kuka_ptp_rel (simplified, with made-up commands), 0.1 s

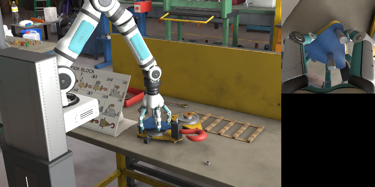R joints 28 28 125 0 27 62, 433 -193 61, 0 0 -100, 0 -100 0, 108, tips 0 -60 147, 66 -17 147, 38 51 147, -37 50 147, -66 -17 146. Torso joints 697. Base. Camera -907 -1144 833, 74 57 -35, 59 -80 -4

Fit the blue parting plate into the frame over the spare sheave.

GRIP(137.7)
SET_thumb({thumb_x 0.0, thumb_y -5.9, thumb_z -1.9})
SET_index({index_x 1.8, index_y -0.5, index_z -0.5})
SET_middle({middle_x 1.8, middle_y 2.4, middle_z -0.9})
SET_ring({ring_x -1.8, ring_y 2.4, ring_z -0.9})
SET_little({little_x -1.8, little_y -0.5, little_z -0.5})
